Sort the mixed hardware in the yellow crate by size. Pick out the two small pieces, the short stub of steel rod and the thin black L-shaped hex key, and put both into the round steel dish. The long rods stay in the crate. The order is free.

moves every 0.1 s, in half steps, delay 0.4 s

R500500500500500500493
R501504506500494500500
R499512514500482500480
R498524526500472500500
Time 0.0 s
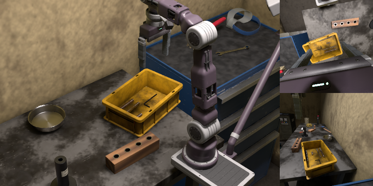C537 R516725605500600500429500429110e548668552

R499536536500464500475
R500546548500460500500
R499554558500458500486
R498560562502458500500
R498564562502458500487
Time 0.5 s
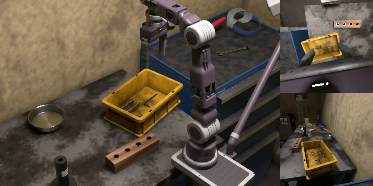C537 R516730609500600500443500418077e546669555

R498568560502458500500
R499570558502458500487
R499570554502458500500
R499572552502458500493
R496576549502458500500
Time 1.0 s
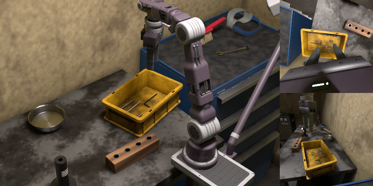C537 R515745624500600499476499403050e540673568

R498578546502458500500
R498578540502458502500
R499582536500458502500
R499584532502458500500
R499584528502460500500
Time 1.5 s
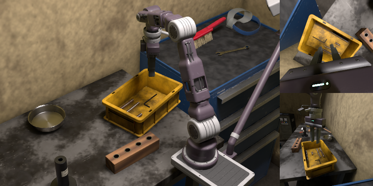C537 R515764637500600500513499401030e536680581

R498584522502458500500
R499580516502458500500
R499570510500458500500
R499556506500460502500
R500542502502462502500
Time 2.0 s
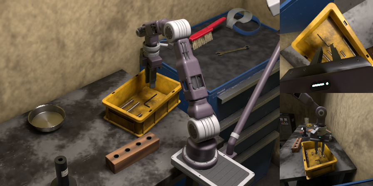C537 R515785645500600500548499412030e534689594

R500530500502468500500
R500518502500478500500
R500508502
hold
R500500500502500500500
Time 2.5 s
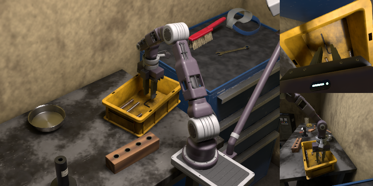C537 R515799646500600500575500434030e534695600

hold
hold
R500500500
R498502500
R498506500
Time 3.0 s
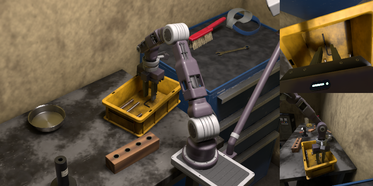C537 R515800646500600500578500437030e534695600

R500510500
R500512500
R500510500
R498508500
R500508500
R500508500
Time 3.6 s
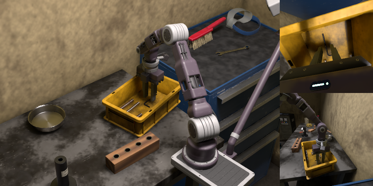C537 R515802646500600500577500437030e533696601

R500506500
R500506500
R500508500
R500508500
R500500500
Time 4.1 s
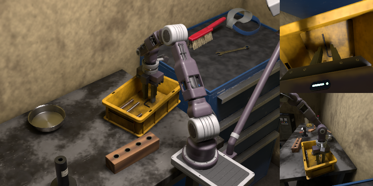C537 R515804647500600500577500437030e533697602

hold
hold
hold
hold
hold
R500500500500500500470
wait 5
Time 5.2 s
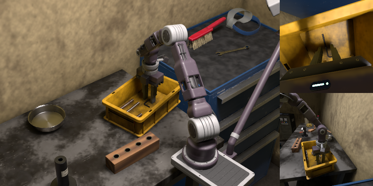C537 R515804647500600500577500437030e533697602

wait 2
R500484500
R498466500
R492440497502500502500
R479422492
R456414484504500504500
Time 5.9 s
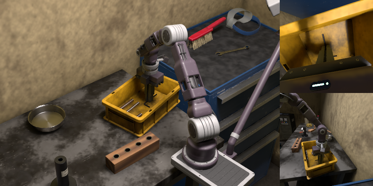C537 R515803647500600500577500437004e533697602

R432418476506500503500
R413432470507500505500
R403446467507500505500
R396462463507500507500
R390472462507500509500
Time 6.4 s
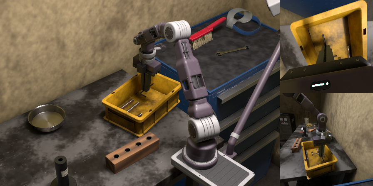C537 R506785644498600504577504437004e533688592

R388482462505498510500
R388488462505498510500
R388494462503500512500
R388496460503500512500
R388500460503500512500
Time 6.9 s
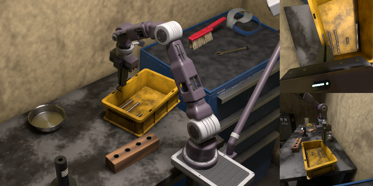C537 R480775635492599510577512437004e524686584

R388502460503500512500
R388506462503500512500
R388508462503498512500
R388514464501498512500
R388518462501498514500
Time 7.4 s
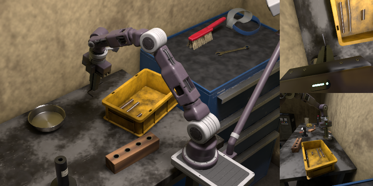C537 R454774625485598512576520438004e514690581

R390528464501500514500
R394536465501500512500
R409552470499498510500
R428562477501498508500
R455558488501500506500
